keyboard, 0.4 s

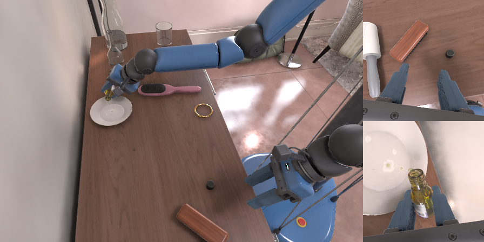R -249 580 608, -69 71 15, -71 -70 4, 30. L 182 513 208, -61 79 -7, 12 18 98, 50. Camera 1440, 2 78 63, 100 -3 0

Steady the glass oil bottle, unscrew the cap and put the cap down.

R> f1 i4 j1 x30
